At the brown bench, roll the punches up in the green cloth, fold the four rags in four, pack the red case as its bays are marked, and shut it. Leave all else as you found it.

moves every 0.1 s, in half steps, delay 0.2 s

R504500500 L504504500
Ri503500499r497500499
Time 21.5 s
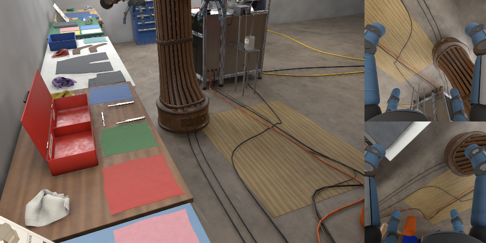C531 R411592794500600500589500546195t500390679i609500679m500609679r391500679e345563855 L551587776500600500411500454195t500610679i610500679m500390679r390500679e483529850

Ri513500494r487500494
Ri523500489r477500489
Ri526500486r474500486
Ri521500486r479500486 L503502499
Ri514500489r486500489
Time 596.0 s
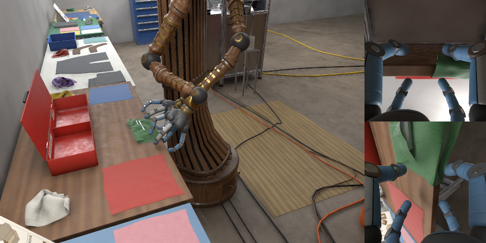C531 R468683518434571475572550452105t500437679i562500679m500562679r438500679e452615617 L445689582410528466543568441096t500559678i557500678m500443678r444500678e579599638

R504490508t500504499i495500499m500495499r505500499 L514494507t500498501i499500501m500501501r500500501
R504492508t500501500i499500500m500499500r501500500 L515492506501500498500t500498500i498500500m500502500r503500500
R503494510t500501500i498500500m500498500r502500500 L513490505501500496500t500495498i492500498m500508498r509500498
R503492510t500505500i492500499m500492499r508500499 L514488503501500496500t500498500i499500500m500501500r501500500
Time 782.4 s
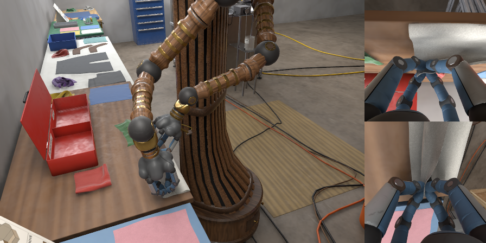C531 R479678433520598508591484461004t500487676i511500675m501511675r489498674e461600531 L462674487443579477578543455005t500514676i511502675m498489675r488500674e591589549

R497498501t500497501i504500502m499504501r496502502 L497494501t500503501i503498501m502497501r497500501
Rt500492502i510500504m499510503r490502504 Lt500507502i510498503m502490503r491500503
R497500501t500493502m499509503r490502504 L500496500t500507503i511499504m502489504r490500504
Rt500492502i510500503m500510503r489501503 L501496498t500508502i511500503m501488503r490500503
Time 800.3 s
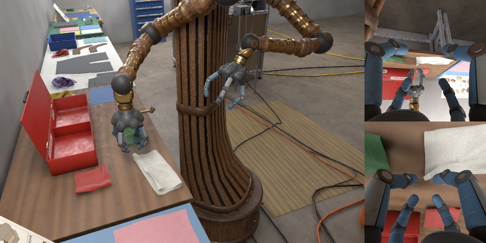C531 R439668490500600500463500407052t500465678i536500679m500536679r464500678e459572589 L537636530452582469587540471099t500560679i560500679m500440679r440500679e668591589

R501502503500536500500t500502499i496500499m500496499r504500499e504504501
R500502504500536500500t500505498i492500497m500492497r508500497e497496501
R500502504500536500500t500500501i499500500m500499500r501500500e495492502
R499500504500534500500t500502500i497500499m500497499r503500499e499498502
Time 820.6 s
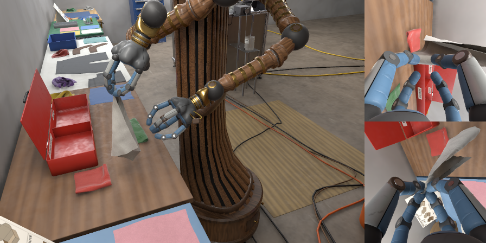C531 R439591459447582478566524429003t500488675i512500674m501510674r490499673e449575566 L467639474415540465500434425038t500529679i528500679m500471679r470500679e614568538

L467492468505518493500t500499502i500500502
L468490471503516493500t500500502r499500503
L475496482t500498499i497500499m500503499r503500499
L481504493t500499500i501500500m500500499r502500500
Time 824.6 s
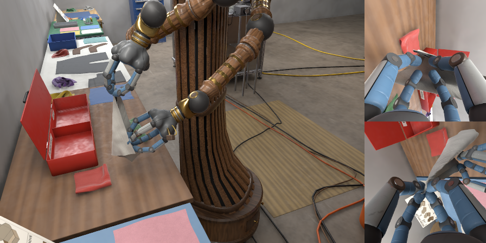C531 R439591460447582478566524429003t500488675i512500674m501511674r490499673e449575566 L449641457414547482482438424027t500523679i524500679m500476679r476500679e577558534

hold
hold
hold
hold
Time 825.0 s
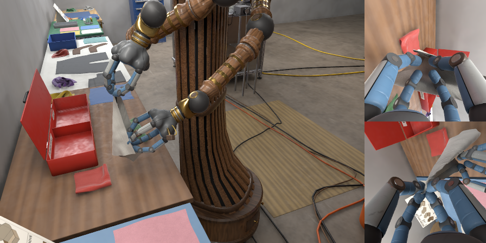C531 R439591460447582478566524429003t500488675i512500674m501511674r490499673e449575566 L449641457414547482482438424027t500523679i524500679m500476679r476500679e577558534

hold
hold
hold
hold
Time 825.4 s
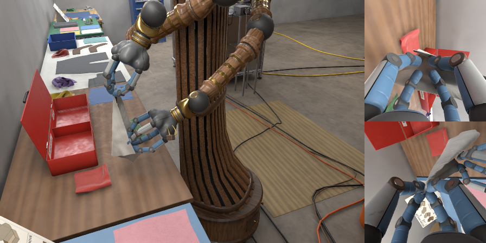C531 R439591460447582478566524429003t500488675i512500674m501511674r490499673e449575566 L449641457414547482482438424027t500523679i524500679m500476679r476500679e577558534

hold
hold
hold
hold
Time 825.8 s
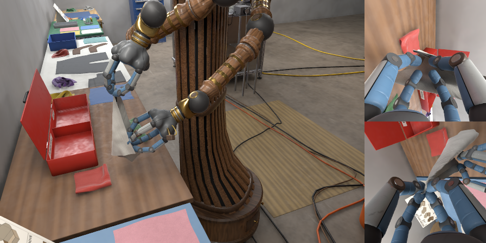C531 R439591460447582478566524429003t500488675i512500674m501511674r490499673e449575566 L449642457414547482482438424027t500523679i524500679m500476679r476500679e577558534

hold
hold
hold
hold
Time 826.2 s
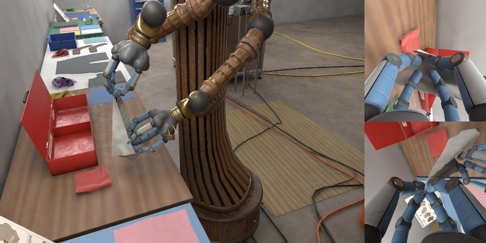C531 R439591460447582478566524429003t500488675i512500674m501510674r490499673e449575566 L449642457414547482482438424027t500523679i524500679m500476679r476500679e577558534

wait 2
L504498508
L502496511
L503496514
L503496514
L503496514
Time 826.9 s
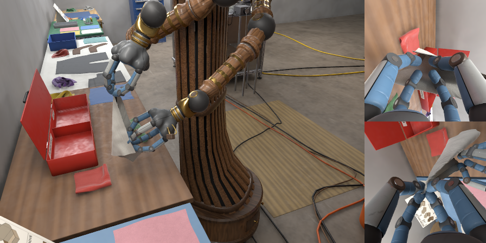C531 R439591460447582478566524429003t500488675i512500674m501511674r490499673e449575566 L449641459414547482482437424027t500523679i524500679m500476679r476500679e578558534

L503496514
L501498513
L503498514
L511494511
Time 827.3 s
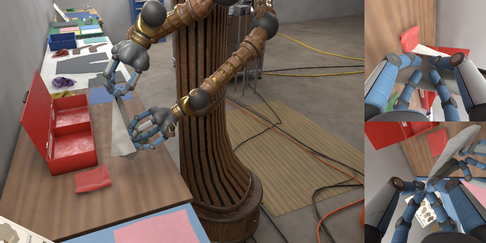C531 R439591460447582478566524429003t500488675i512500674m501511674r490499673e449575566 L450641461414547482482437424027t500523679i524500679m500476679r476500679e581557533

L519492507
L522492504
L522492504
L525490503
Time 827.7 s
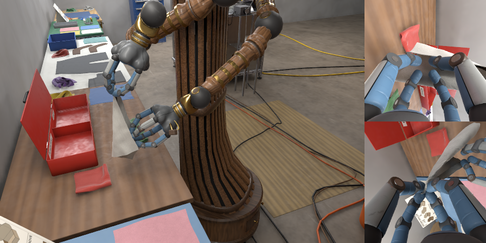C531 R439591460447582478566524429003t500488675i512500674m501511674r490499673e449575566 L452640463414547482482437424027t500523679i524500679m500476679r476500679e585556532

L522492504
L517496496
L509500488t500501500m500499500r499500500e485494501
L505502487e478496500
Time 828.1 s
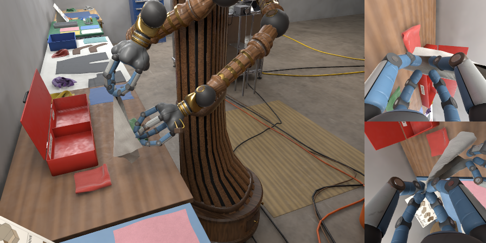C531 R439591460447582478566524429003t500488675i512500674m501511674r490499673e449575566 L456639463414547481483437424027t500523679i524500679m500476679r476500679e590555531

L506502485e483502504
L507502486e485506505
L509502486
hold
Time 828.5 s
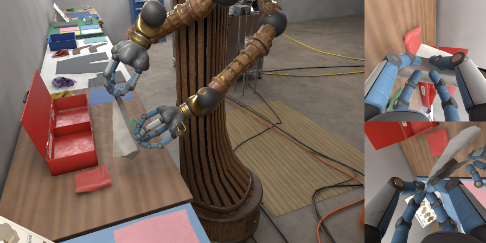C531 R439591460447582478566524429003t500488675i512500674m501511674r490499673e449575566 L457639460413547482482438424029t500524679i524500679m500476679r475500679e588554531

L503498499
hold
hold
hold
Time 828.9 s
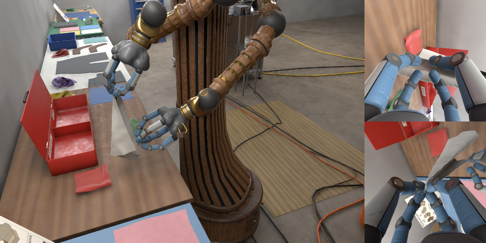C531 R439591460447582478566524429003t500488675i512500674m501511674r490499673e449575566 L458640458413547482482438424029t500524679i524500679m500475679r475500679e587555532

hold
hold
hold
hold
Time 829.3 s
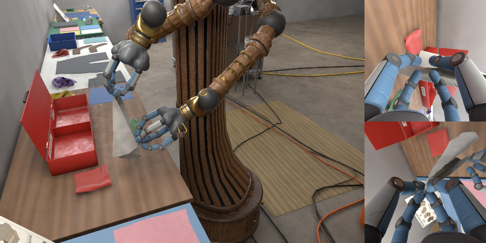C531 R439591460447582478566524429003t500488675i512500674m501511674r490499673e449575566 L458640458413547482482438424029t500524679i524500679m500475679r475500679e587555532

hold
hold
hold
hold
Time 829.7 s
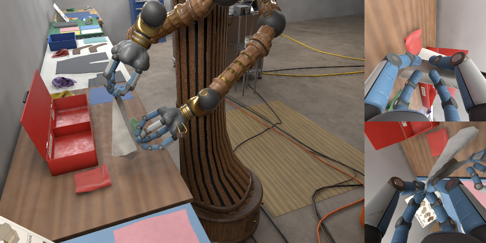C531 R439591460447582478566524429003t500488675i512500674m501511674r490499673e449575566 L458640458413547482482438424029t500524679i524500679m500475679r475500679e587555532

hold
hold
hold
hold
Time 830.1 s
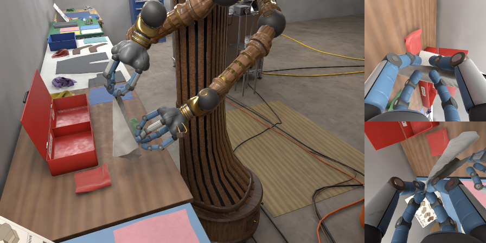C531 R439591460447582478566524429003t500488675i512500674m501511674r490499673e449575566 L458640458413547482482438424029t500524679i524500679m500475679r475500679e587555532

hold
hold
hold
hold
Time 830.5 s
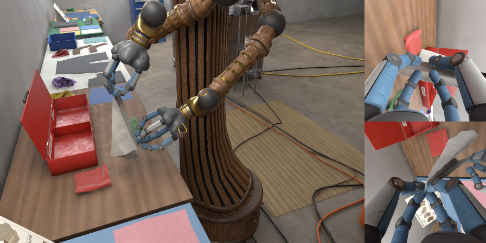C531 R439591460447582478566524429003t500488675i512500674m501511674r490499673e449575566 L458640458413547482482438424029t500524679i524500679m500475679r475500679e587555532

hold
hold
hold
hold
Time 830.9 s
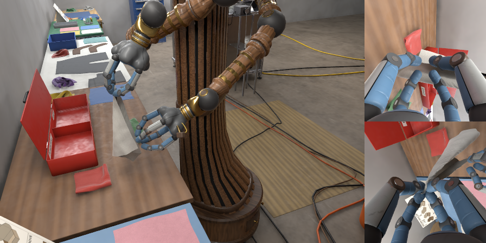C531 R439591460447582478566524429003t500488675i512500674m501511674r490499673e449575566 L458640458413547482482438424029t500524679i524500679m500475679r475500679e587555532

hold
hold
hold
hold
